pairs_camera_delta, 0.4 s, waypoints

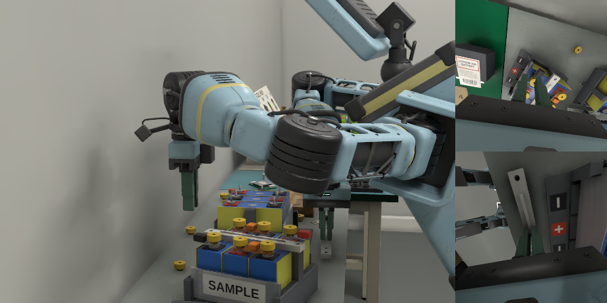R 238 201 1524, 2 98 18, -99 -1 15, 5. L -69 94 1174, 2 98 19, 19 -19 96, 16. Base. Camera 511, -2 -98 -18

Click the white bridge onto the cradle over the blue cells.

R: position x=-10 y=-66 z=-10 grip=-4 | L: position x=+0 y=+0 z=+0 | base forward=+0 left=+0 turn_left=+0.0
